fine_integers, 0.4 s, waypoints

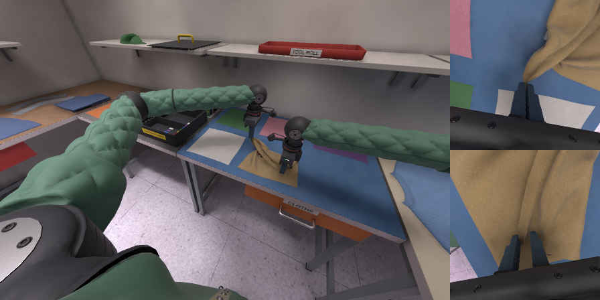R 649 -14 774, 0 0 -100, 100 -4 0, 18. L 772 172 821, 0 0 -100, -100 5 0, 2. Base. Camera 140 36 1271, 69 31 -66, 41 -91 0
64905,-1429,77438,22671,21703,50,1805,77192,17189,82149,21670,-22728,-43,190,0,0,0

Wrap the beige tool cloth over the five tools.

64473,-1393,77376,22673,21703,29,914,77188,17188,82160,21682,-22739,-64,0,6,8,0
